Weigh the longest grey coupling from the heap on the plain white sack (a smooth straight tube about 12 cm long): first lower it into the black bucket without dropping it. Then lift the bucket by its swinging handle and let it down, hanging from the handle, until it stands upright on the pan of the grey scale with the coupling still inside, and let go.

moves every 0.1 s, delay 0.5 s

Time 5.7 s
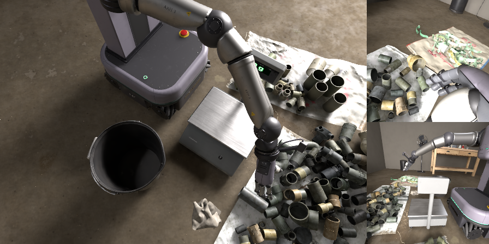C568 R564687277551584482453510413078t513494604i518584606m503585605r489585602e516618364

R500528501e500529500
R500527501e500528500
R500525501e500526500
R500522500e500524501
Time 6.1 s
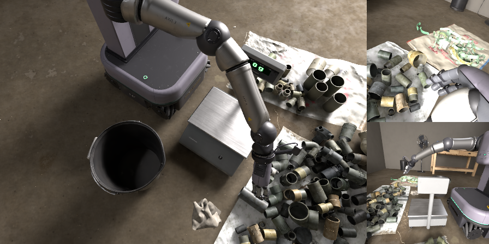C568 R564695277551584482453510413078t513494604i518584606m503585605r489585602e516627364

R500525500e500526500
R500526500e500527500
R499529500e500529500
R500527500e500529501
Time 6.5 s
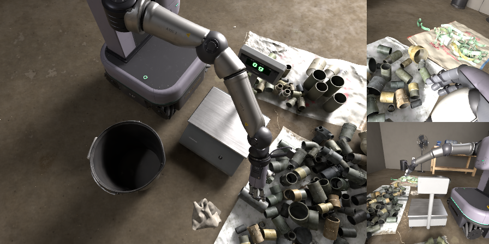C568 R564705277551584482453510413078t513494604i518584606m503585605r489585602e516636364

R500527501e500529501
R500524501e500526501
R500521501e500522500
R500519500e500520500
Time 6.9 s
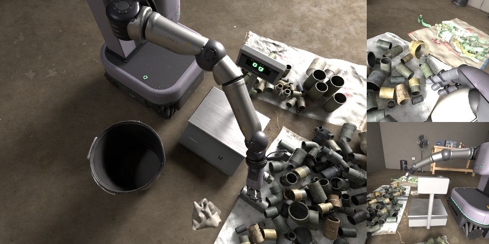C568 R564714277551584482453510413078t513494604i518584606m503585605r489585602e516645364

R500523500e500523500
R500526500e500527500
R500528500e500529500
R500526500e500528501
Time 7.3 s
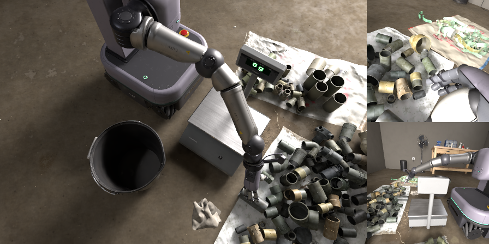C568 R564723277551584482453510413078t513494604i518584606m503585605r489585602e516654364

R500524500e501526501
R500520500e501522502
R500516501e501517501
R500512501e501513501
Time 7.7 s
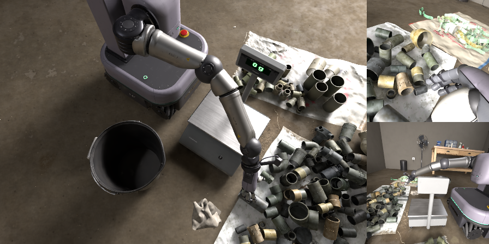C568 R564731277551584482453510413078t513494604i518584606m503585605r489585602e516663364

R500507501e500508502
hold
R500501500
hold
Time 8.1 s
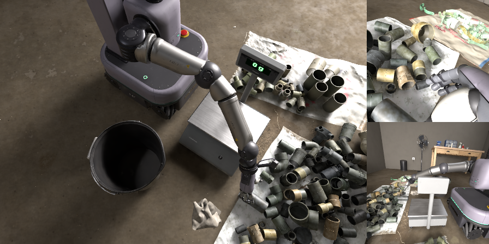C568 R564739277551584482452510413078t513494604i518584606m503585605r489585602e516671364

hold
hold
hold
R500504500e500505500
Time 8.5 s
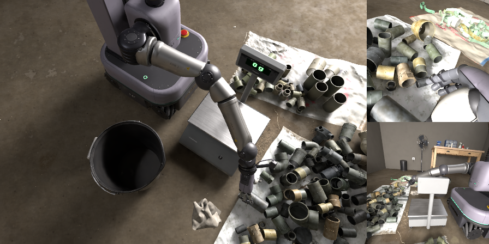C568 R564741277551584482453510413078t513494604i518584606m503585605r489585602e517673365

R500512500e500513500
R500522500e500523500
R500528500e500529500
R500530500e500531500
R500527500e500529501
R500520500e500522500
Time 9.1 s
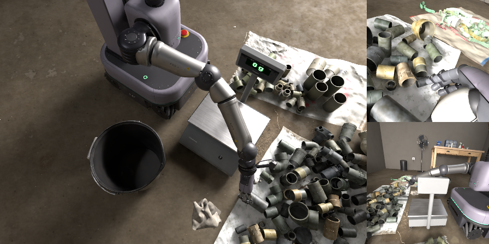C568 R564742277551584482453510413078t513494604i518584606m503585605r489585602e516675364

hold
hold
hold
hold
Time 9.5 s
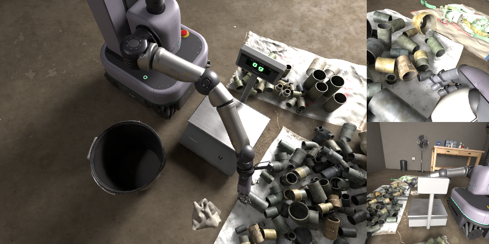C568 R564752277551584482453510413078t513494604i518584606m503585605r489585602e516685364

hold
R499510500
R499521499
R498532499
